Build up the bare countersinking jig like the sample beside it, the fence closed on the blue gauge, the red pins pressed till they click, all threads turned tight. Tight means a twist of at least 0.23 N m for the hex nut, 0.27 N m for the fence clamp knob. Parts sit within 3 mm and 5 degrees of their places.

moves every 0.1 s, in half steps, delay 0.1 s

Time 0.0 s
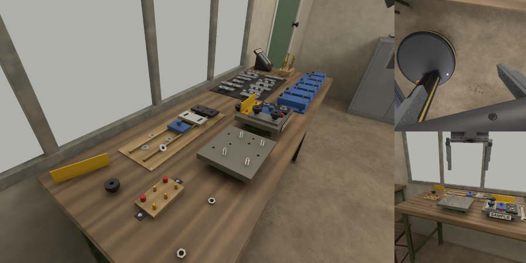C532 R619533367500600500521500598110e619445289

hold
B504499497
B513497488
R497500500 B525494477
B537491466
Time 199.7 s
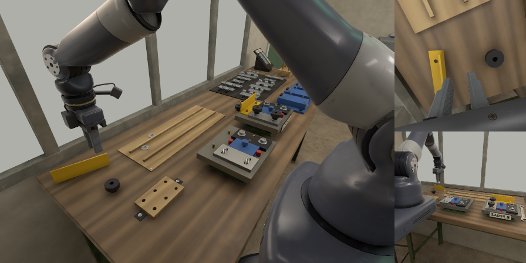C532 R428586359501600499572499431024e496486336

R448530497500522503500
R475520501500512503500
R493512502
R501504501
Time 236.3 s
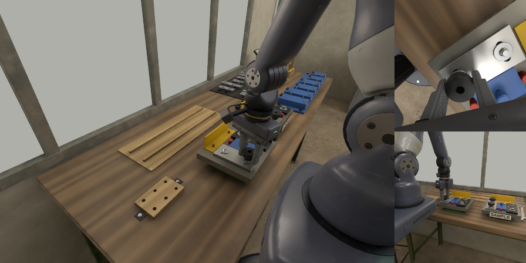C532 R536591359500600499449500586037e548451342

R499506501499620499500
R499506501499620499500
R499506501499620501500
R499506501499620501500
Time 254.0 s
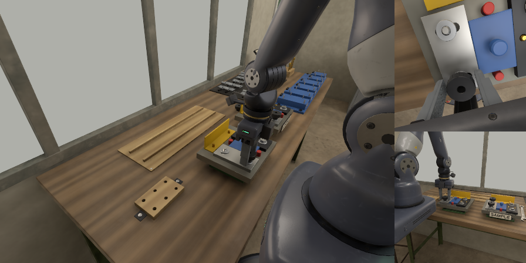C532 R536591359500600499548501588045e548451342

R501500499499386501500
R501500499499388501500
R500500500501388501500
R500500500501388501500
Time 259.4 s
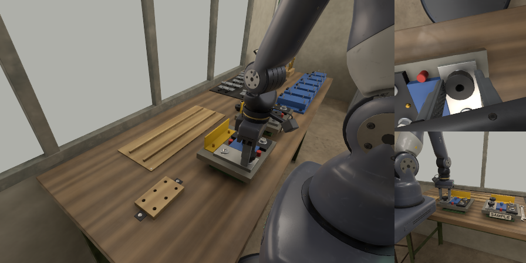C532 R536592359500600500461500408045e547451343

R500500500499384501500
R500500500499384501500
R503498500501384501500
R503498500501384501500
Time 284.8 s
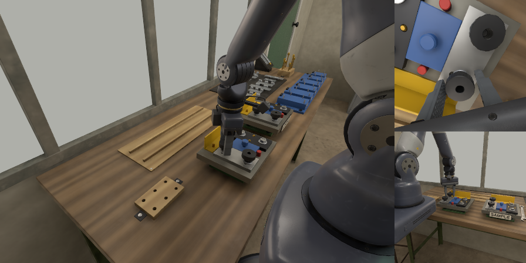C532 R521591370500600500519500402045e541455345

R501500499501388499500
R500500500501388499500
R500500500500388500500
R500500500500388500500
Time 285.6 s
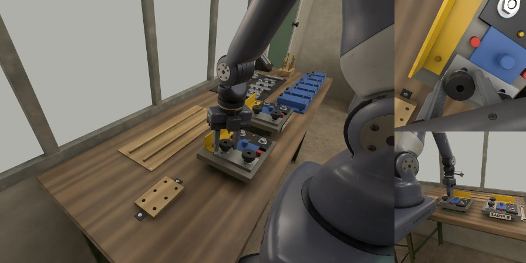C532 R521591370500600500595500531045e541454345

R503500500500388500500
R503500500501388499500
R500498500501386499500
R500500500500388500500
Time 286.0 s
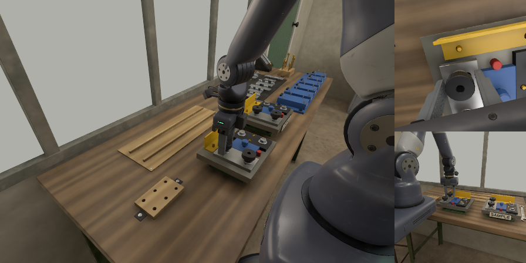C532 R521591370500600500540500592045e541454345

R500500500500388500500
R501500499500386500500
R501498499500388500500
R501498501500388500500
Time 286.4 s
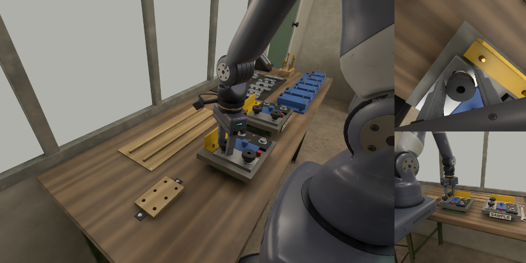C532 R521591370500600500457500591045e541455345

R501500501501388499500
R501500499501388499500
R501500499500388500500
R500498500500396500500
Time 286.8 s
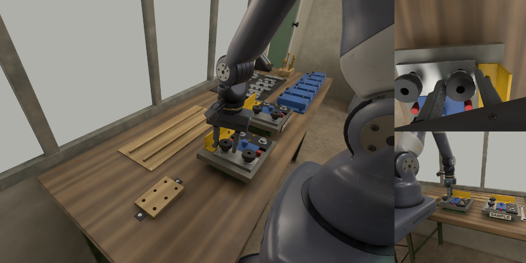C532 R521591370500600500404500529045e541455345

R500500500500432500500
R500500500500476500460
R501500501500498500460
R503498500500502500460
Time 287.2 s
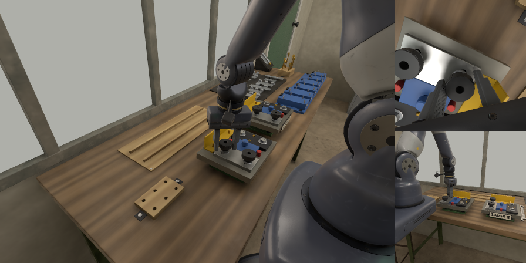C532 R521591370500600500401500489038e541455345

R501498499500500500465
R501498499500508500500
R501498499500548500500
R501500499500590500500
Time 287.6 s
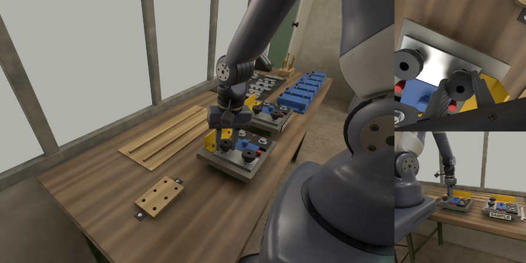C532 R521591370500600500400500496034e541455345

R501500499500608500500
R501500499500612500500
R501500499500612500500
R501500499500614500500
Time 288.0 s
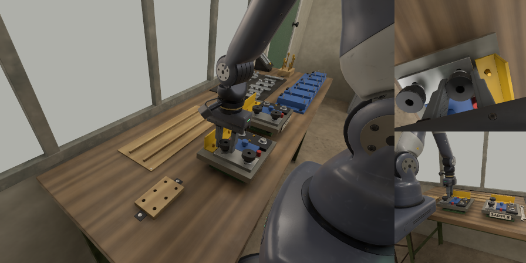C532 R521591370500600500428500569034e541455346

R501500499501612501500
R501500499501612501500
R501500499500612500500
R501500499500614500500
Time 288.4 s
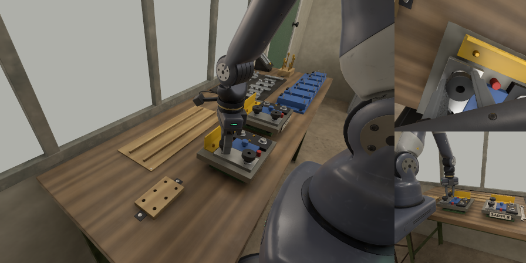C532 R521591370500600500504500600034e541455346

R501500499501612501500
R501500499500612500500
R501500499500614500500
R501500499501614501500
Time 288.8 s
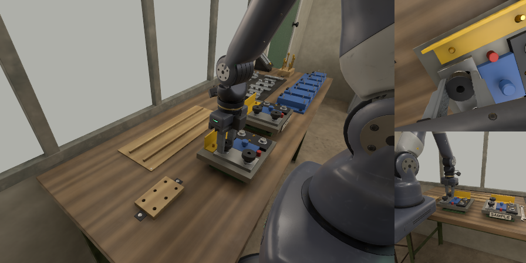C532 R521591370500600500577500564034e541455346

R501500499500612500500
R501500499500612500500
R501500499500612500500
R501500499500612500500
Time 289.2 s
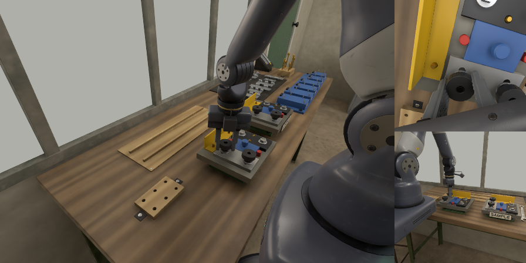C532 R521591370500600500599500485034e541455346

R501500499500614500500
R501500499500614500500
R501500499500612500500
R501500499500612500500
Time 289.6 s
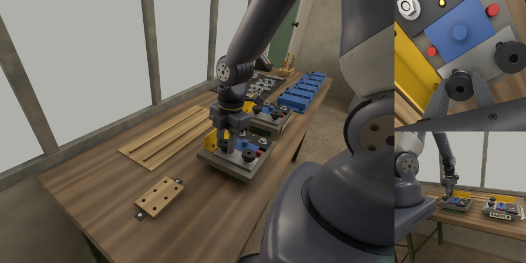C532 R521591370500600500554500416034e541455346

R501500499500614500500
R501500499500614500500
R501500499500612500500
R501500499500604500500
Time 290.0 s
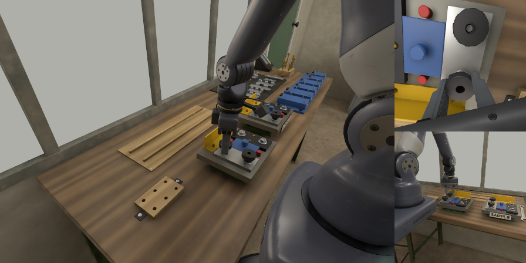C532 R521591370500600500472500404034e541455346

R501498499500564500500
R501498499500522500500
hold
hold
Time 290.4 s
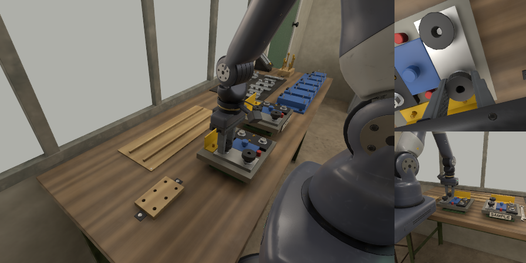C532 R521591370500600500437500422034e541455346

R501498499500500500511
hold
hold
hold
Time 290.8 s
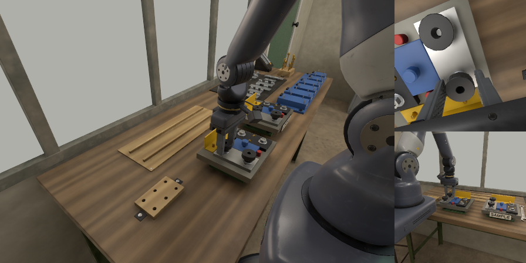C532 R521591370500600500437500422045e541455346

R500500500500492500500
R500500500500452500500
R500500500500410500500
R500500500500392500500
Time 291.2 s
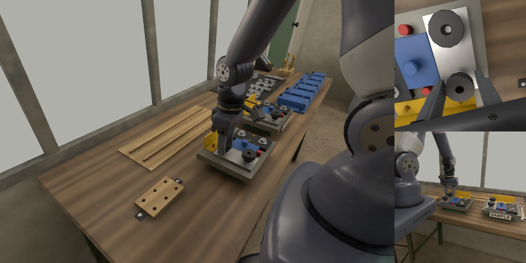C532 R521591370500600500458500409045e541455346

R501500501500390500500
R501498501500388500500
R500498500500388500500
R501500499500388500500
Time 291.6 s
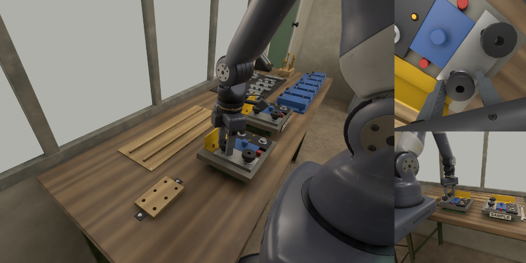C532 R521591370500600500539500408045e541455346

R501500499500388500500
R500500500500388500500
R500498500500386500500
R501500501500388500500
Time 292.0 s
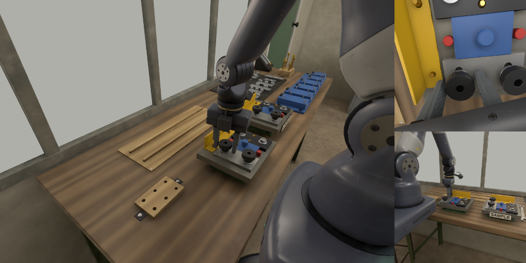C532 R521591370500600500595500468045e541455346

R503500500500386500500
R501500499500386500500
R500498500500386500500
R500498500500388500500
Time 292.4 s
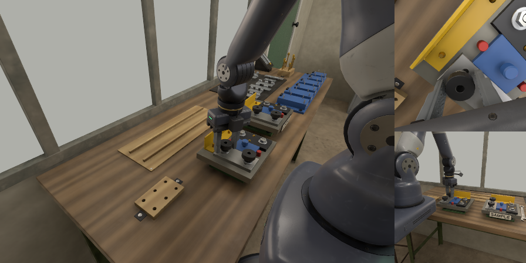C532 R521591370500600500587500550045e541455346

R500500500500388500500
R501500499500388500500
R503500500501386499500
R503498500501386499500
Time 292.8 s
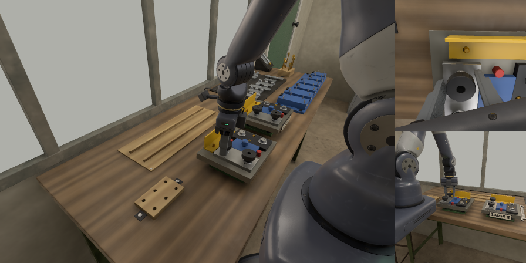C532 R521591370500600500520500598045e541455346

R500498500500388500500
R500500500500388500500
R500500500500388500500
R501500499500386500500
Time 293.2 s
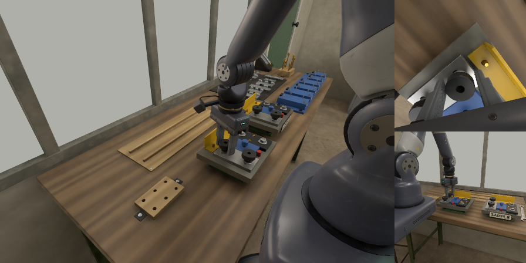C532 R521591370500600500440500580045e541455346

R500500500500386500500
R500500500500386500500
R500498500500396500500
R503498500500434500500
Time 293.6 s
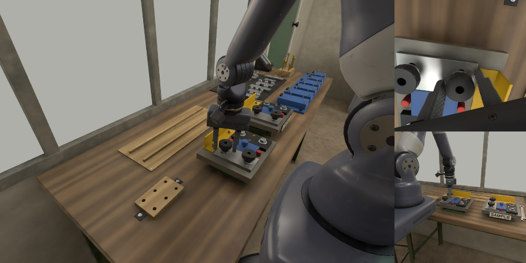C532 R521592370500600500400500508045e541455346

R503500500500476500460
R501500499500496500460
R500500500500502500460
R500498500501502501465
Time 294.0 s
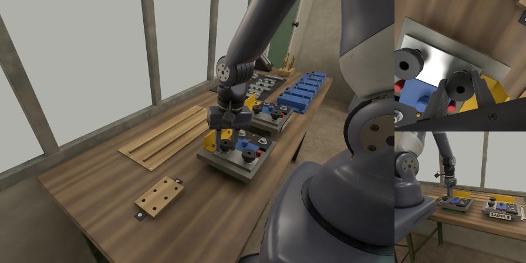C532 R521591370500600500401500489035e541455346

R500498500501508501500
R500498500500546500500
R500498500500590500500
R500498500500608500500
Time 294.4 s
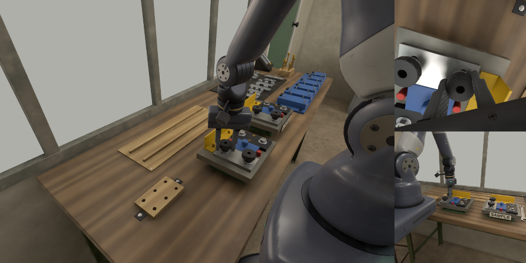C532 R521591370500600500401500513034e541455346

R500498500500612500500
R500498500500612500500
R501498499500612500500
R501498499500614500500
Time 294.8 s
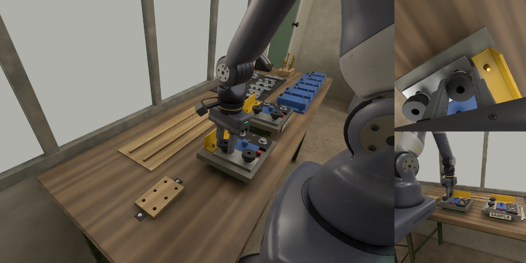C532 R521592370500600500444500583034e541455346

R501498499500614500500
R501498499500612500500
R501498499500610500500
R501498499500612500500
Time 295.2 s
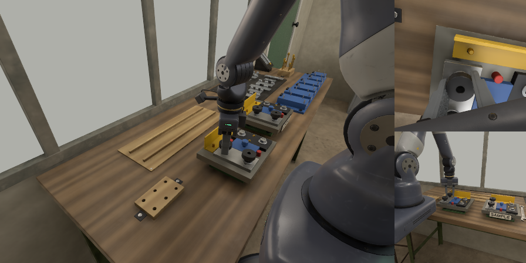C532 R521592370500600500525500597034e541455346

R501498499501612501500
R501498499501614501500
R501498499501612501500
R501498499501614501500
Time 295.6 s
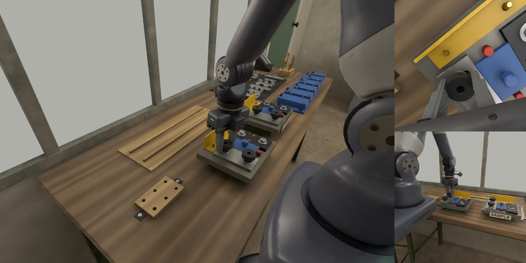C532 R521592370500600500589500546034e541455346

R501498499501612501500
R501498499501614501500
R501498499501614501500
R501498499500612500500
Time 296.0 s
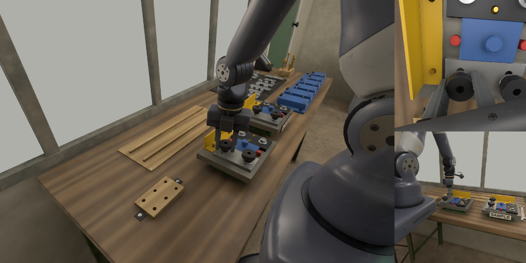C532 R521592370500600500593500464034e541455346

R500498497500612500500
R500498497501614501500
R500498497500614500500
R500498500500612500500
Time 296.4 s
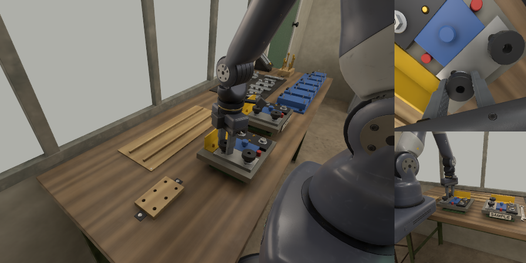C532 R521592370500600500535500406034e541455346

R500498500500612500500
R500498500500612500500
R500498500500606500500
R500498500500566500500
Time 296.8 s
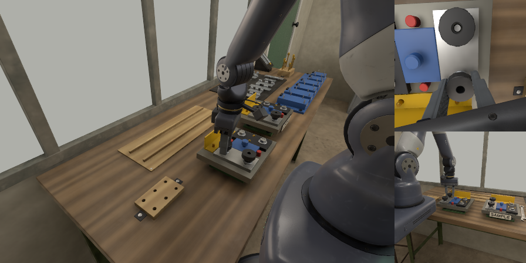C532 R521592370500600500453500411034e541455346

R500498500500524500500
hold
hold
R500498500500498500511
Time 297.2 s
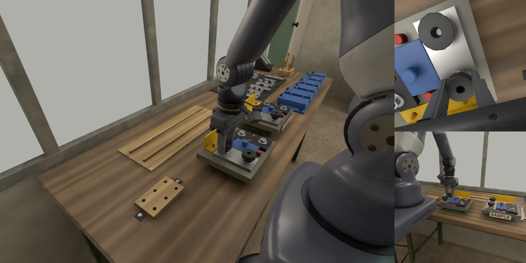C532 R521592370500600500437500422034e541455346

hold
hold
R501500499
R501500499500492500500
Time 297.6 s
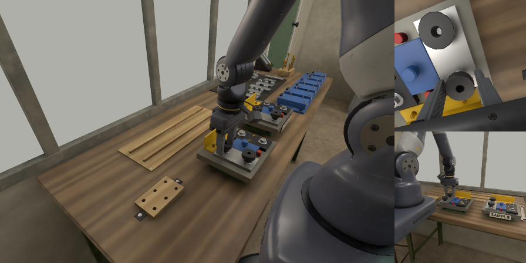C532 R521592370500600500438500422045e541455346

R501500499500452500500
R501500499500410500500
R501500499500388500500
R500500500500384500500
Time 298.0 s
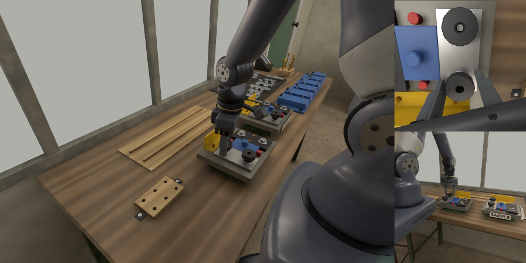C532 R521592370500600500479500402045e541455346

R500498500500386500500
R501498501500384500500
R503500500500384500500
R501500499500384500500
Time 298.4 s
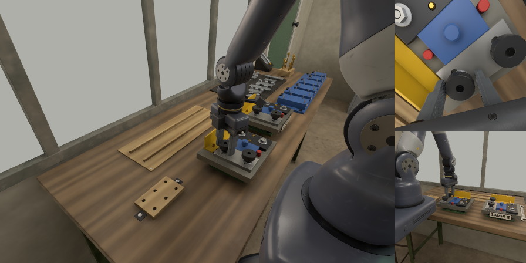C532 R521592370500600500561500421045e541455346

R501500499500384500500
R500498500500382500500
R500498500500384500500
R500500500500384500500
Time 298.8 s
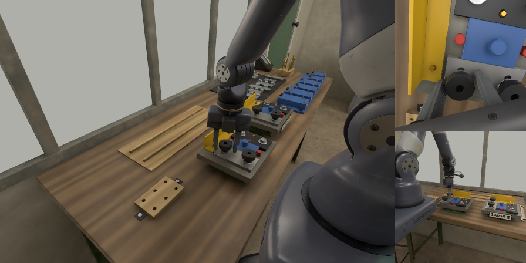C532 R521592370500600500600500496045e541455346

R501500501500384500500
R501500501500386500500
R501498499500384500500
R501498499500384500500
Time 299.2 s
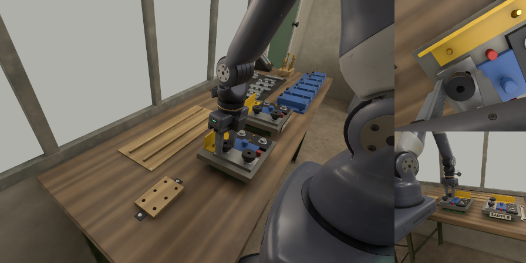C532 R521592370500600500567500574045e541455346

R500500500500384500500
R500500500500392500500
R501500499501432499500
R503498500501476499460
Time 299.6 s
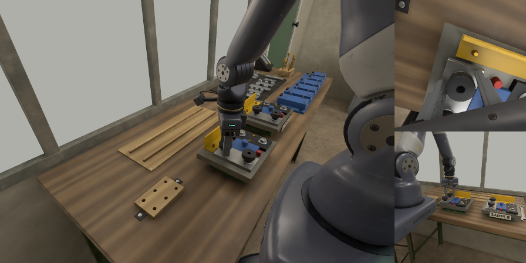C532 R521592370500600500494500600045e541455346

R501498501500498500460
R500500500500500500460
R501500499500500500465
R501500499500508500500
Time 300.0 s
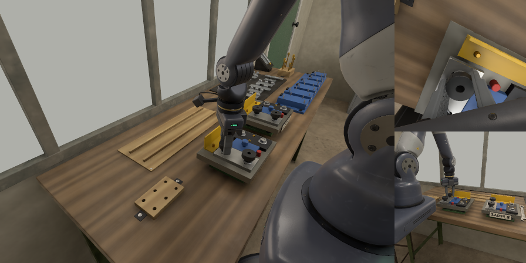C532 R521592370500600500489500599034e541455346

R501500499500548500500
R501500499500590500500
R501500499500610500500
R501500499500614500500
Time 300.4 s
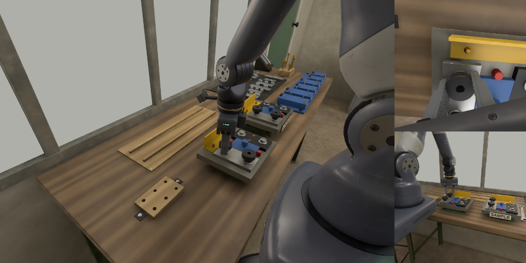C532 R521592370500600500533500594034e541455346

R501500499500614500500
R501500499501612501500
R501500499501614501500
R501500499501614501500
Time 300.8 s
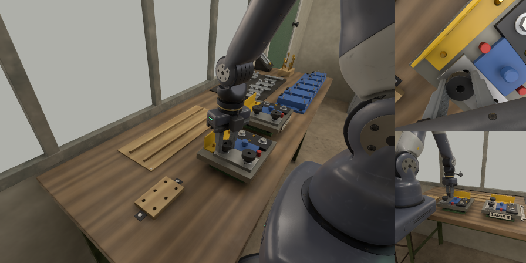C532 R521592370501600500593500537034e541455346

R501500499501616501500
R501500499501614501500
R501500499501614501500
R501500499501616501500
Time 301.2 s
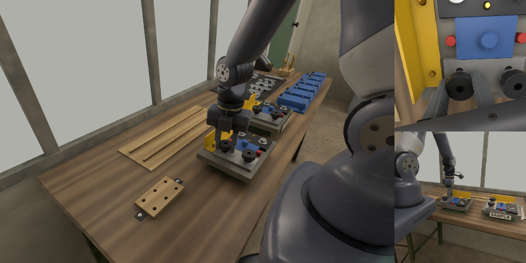C532 R521592370500600500589500454034e541455346

R501500499500614500500
R501500499500614500500
R501500499500614500500
R501500499500606500500
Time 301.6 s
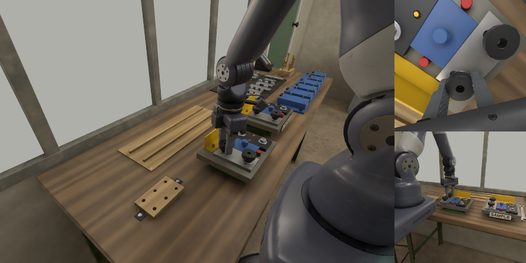C532 R521592370500600500523499403034e541455346

R501500499500566500500
hold
hold
R501500499500504500500
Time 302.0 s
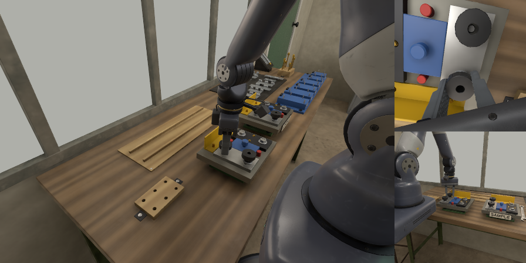C532 R521592370500600500485500401034e541455346

hold
R501500499500504500511
hold
R500500500
hold
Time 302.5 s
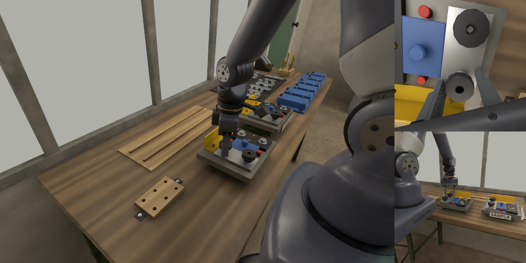C532 R521592370500600500483500401045e541455346

R500496500
R500478500
R501454501
R509430503501492501500
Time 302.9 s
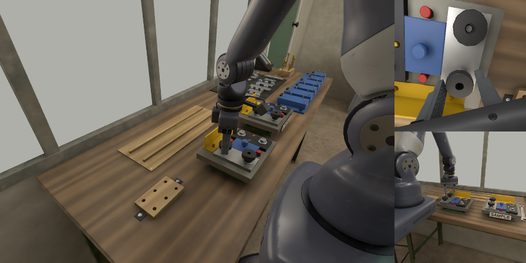C532 R521589370500600500483500401045e542454345

R520414502500484500500
R533414503500474500500
R538422506500468500535
R540432508499466499500
